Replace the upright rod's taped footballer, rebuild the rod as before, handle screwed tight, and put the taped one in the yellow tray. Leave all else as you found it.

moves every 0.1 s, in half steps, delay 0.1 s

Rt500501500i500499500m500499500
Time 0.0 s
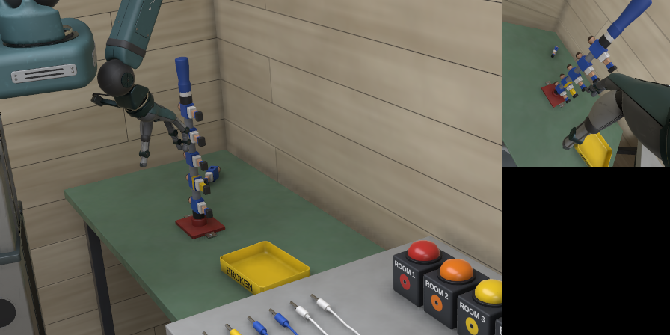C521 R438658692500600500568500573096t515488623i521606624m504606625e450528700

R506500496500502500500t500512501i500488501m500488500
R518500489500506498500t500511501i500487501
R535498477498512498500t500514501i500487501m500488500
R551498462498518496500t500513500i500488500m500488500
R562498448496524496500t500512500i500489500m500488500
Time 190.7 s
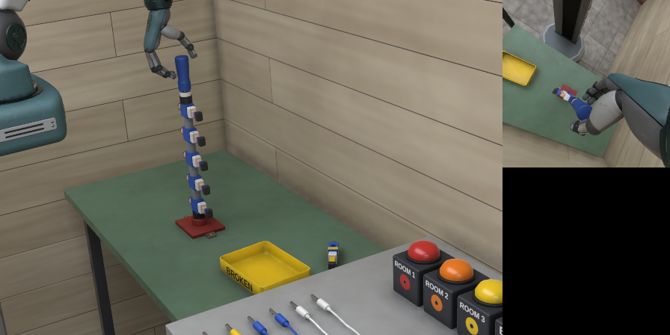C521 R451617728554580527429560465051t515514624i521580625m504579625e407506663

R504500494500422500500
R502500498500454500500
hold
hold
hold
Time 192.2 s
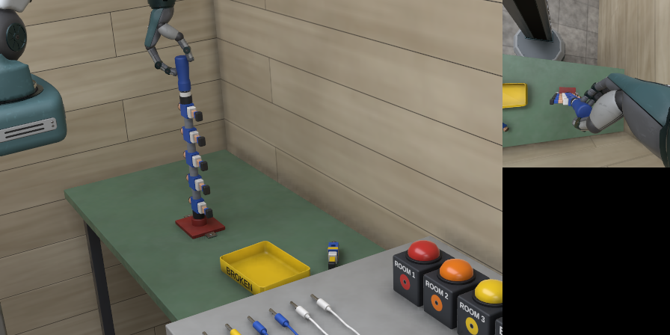C521 R450617728557580481424560525035t515522624i522571625m504572625e409510667

R508500510500616500500
R510500508500616500500
R512500506502616500500
R512498502502616500500
R512500500500616500500
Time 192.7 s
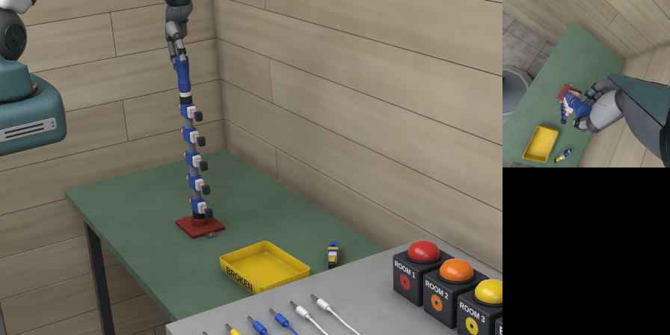C521 R451617729502580440498560580035t515521624i521571625m504572625e414516670

R512500498500616500500
R512500496500618500500
R510500492500618500500
R508500492498616500500
R506500490498616502500
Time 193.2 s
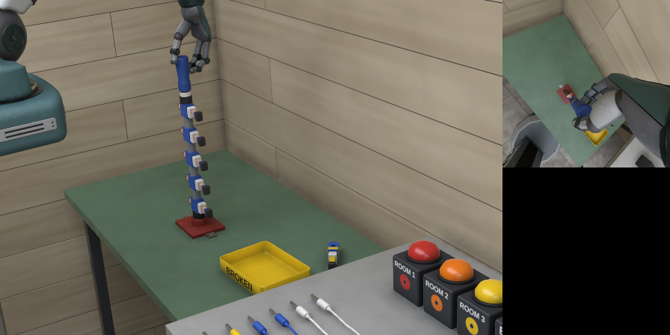C521 R451617729447580472571560538035t515521624i521571625m504572625e417514666

R504500488498616500500
R502500488500616500500
R498500488500616500500
R496500488498616502500
R494500490498616502500
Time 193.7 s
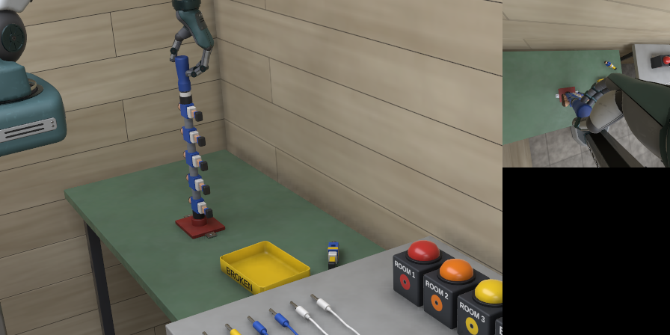C521 R452617728451580535565560454035t515521624i521571625m504572625e414507660

R492498492498618500500
R490500494500616500500
R490500496500614500500
R490500500500600500500t503517496
R492500500500580500500
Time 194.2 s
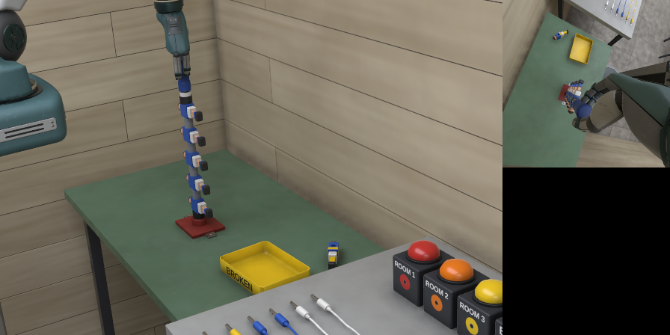C521 R451617728506580560492560420035t515521624i521571625m504572625e410504659

R496500502500544500500
R500500500500514500500
hold
hold
R500500500502506498500t501508499i499494499m500497499
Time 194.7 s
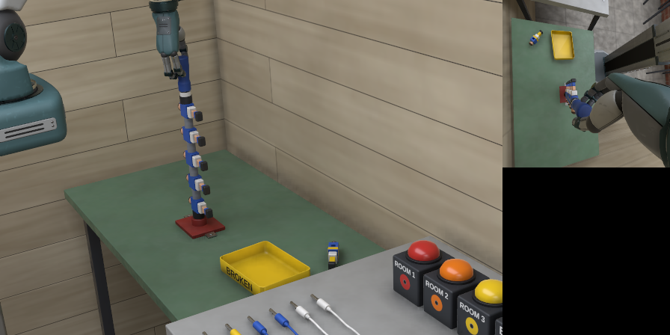C521 R451617728517580557476559423035t516522624i521571625m504572625e409505660

R500500500502504498500t500500501i500499500m500500501
R504500500502474500500t500498500i500502500m500502500
R508500500500440500500t500496500i500504500m500505500
R510500502500410500500t500494499i500508499m500508499
R510500504502392500500t500494500i500507500m500506500
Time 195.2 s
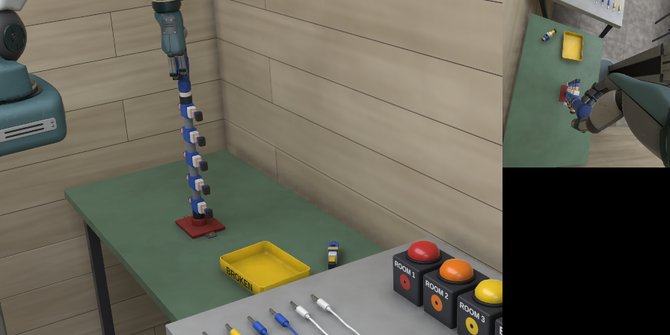C521 R451617728494580560507560420044t515517625i521576625m504576625e411505659

R510500504502384500500t500497500i500504500
R510500506500384500500
R508498510500384500500
R504500510500384500500
R502500512502384500500
